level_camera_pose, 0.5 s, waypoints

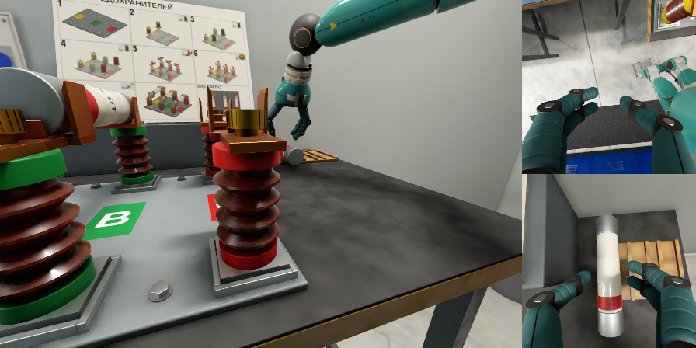R 65 60 587, -12 88 46, 96 -1 27, 49, tips 0 -34 145, 12 33 147, -12 32 146. L -440 -101 -123, 0 100 -1, 99 0 11, 29, tips 0 24 146, 12 -22 146, -12 -23 147. Base. Camera 140, 0 29 96, 100 0 0
R516515397488588546596499527049t500500500i500500500m500500500 L390475219500600499599500511029t500500500i500500500m500500500 B500500500

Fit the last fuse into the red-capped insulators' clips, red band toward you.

R516524396488588546596499526048t500502500i500498500m500498500
